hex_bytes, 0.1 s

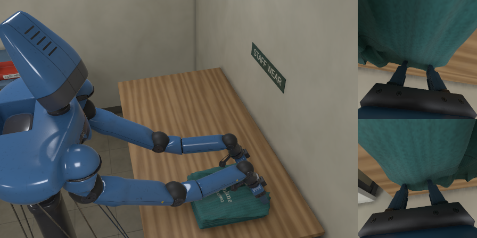R 335 1297 1078, 44 89 10, -23 0 97, 51. L 290 1297 1256, 44 89 11, -23 0 97, 50. Base. Camera 1389, -2 61 79, 100 3 0

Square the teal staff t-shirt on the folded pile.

80D7FF81C80080080075980C7FE822800800800767800800800
